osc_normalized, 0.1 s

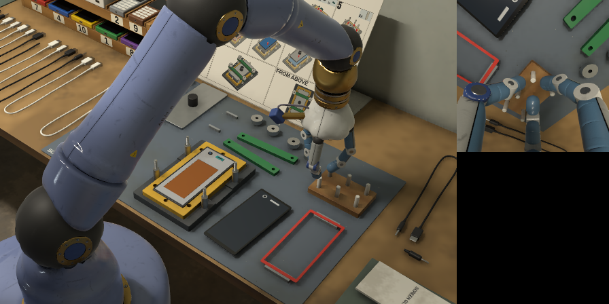R 549 -112 67, 0 0 -100, 98 18 0, 22, tips 0 -19 147, 16 9 146, -16 9 147. Base. Camera -268 -530 865, 60 47 -65, 63 -78 2

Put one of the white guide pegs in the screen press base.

[0.003, -0.003, -0.015, 0.000, 0.000, 0.000, 0.69, 0.000, 0.000, 0.000, 0.000, 0.000, 0.000, 0.000, 0.000, 0.000, 0.000, 0.000, 0.000]
